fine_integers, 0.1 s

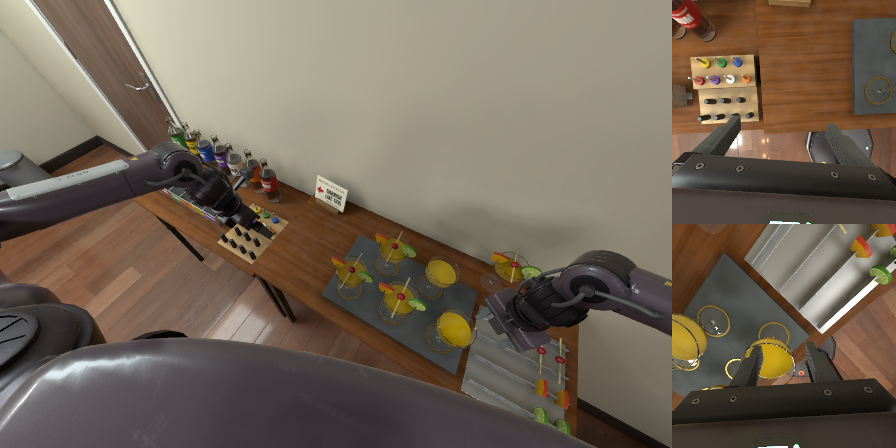R 342 -310 199, 0 1 -100, -85 -53 0, 55. L 473 342 243, 27 -13 -96, -43 -90 0, 110. Base. Camera 126 17 820, 56 13 -81, 23 -97 0
34164,-30979,19910,-27413,15227,86,5454,47290,34250,24261,29667,-6631,4486,11000,0,0,0

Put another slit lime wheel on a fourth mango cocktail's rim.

31281,-34873,17560,-25905,17672,89,5454,47312,34215,24273,29682,-6634,4479,11000,9,15,4
